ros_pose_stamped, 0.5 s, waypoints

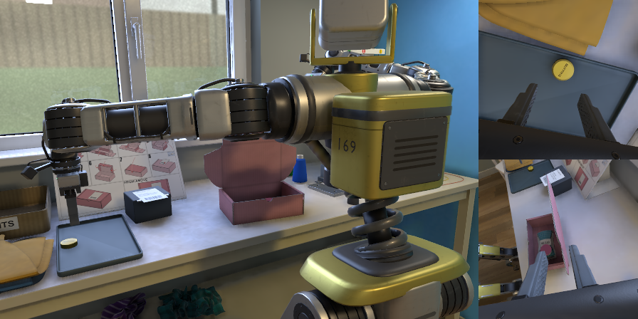R 516 -173 336, 5 71 -71, 100 -7 0, 31. L 442 538 85, 0 -1 -100, 100 10 0, 58. Base. Camera -527 468 420, 90 -37 -22, -39 -92 -2
right_pose: {position: {x: 0.5163, y: -0.1734, z: 0.3358}, orientation: {x: -0.677, y: -0.628, z: -0.280, w: 0.261}}
right_gripper: {position: 0.0313}
left_pose: {position: {x: 0.4424, y: 0.5382, z: 0.0848}, orientation: {x: 0.671, y: 0.741, z: -0.002, w: 0.004}}
left_gripper: {position: 0.0576}
base: {forward: 0.0000, left: 0.0000, turn_left: 0.000}

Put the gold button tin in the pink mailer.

right_pose: {position: {x: 0.5165, y: -0.1734, z: 0.3356}, orientation: {x: -0.677, y: -0.628, z: -0.279, w: 0.262}}
left_pose: {position: {x: 0.4445, y: 0.5528, z: 0.0625}, orientation: {x: 0.671, y: 0.741, z: 0.000, w: 0.000}}
